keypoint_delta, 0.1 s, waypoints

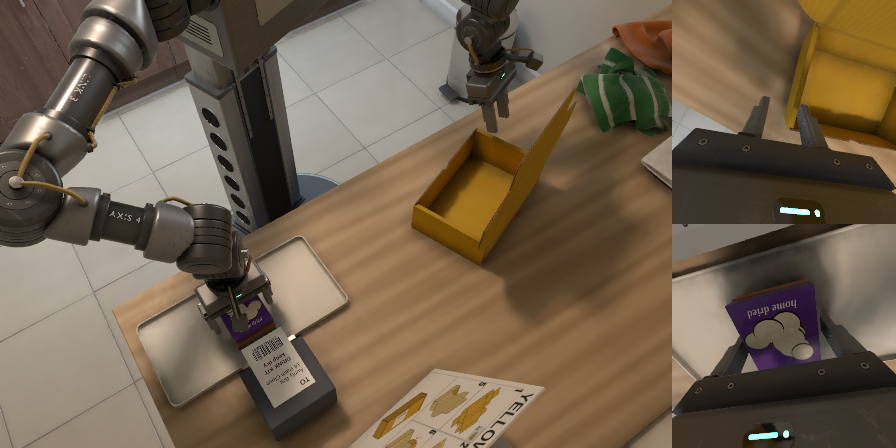R -215 943 433, 0 100 0, -84 0 -54, 96. L 292 858 811, 28 94 -20, -59 0 -81, 40. Base. Camera 1825, -4 83 55, 100 5 0

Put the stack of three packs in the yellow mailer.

R499503501501500500501500499 L501500500 B500500500
